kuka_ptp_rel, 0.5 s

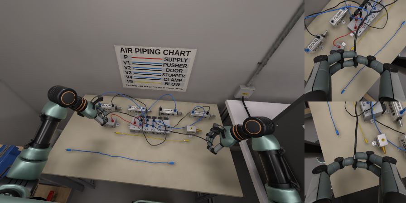R joints 0 27 116 53 -100 34, 425 -230 164, 11 43 -90, 97 -25 0, 3, tips 0 -12 128, 12 8 130, -12 9 130. L joints 8 34 116 53 -98 58, 481 280 218, 26 -32 -91, -79 -61 -1, 3, tips 0 11 128, 12 -8 130, -12 -10 130. Torso joints 810. Base. Camera 130 9 769, 66 6 -75, 10 -100 0

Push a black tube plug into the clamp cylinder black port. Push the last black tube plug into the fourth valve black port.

R: PTP_REL {A1 4.95, A2 -15.27, A3 -10.02, A4 0.81, A5 11.95, A6 -2.75}
R: GRIP(0.0)
L: PTP_REL {A1 10.41, A2 -3.58, A3 -14.78, A4 -0.91, A5 18.34, A6 4.36}
L: GRIP(0.0)
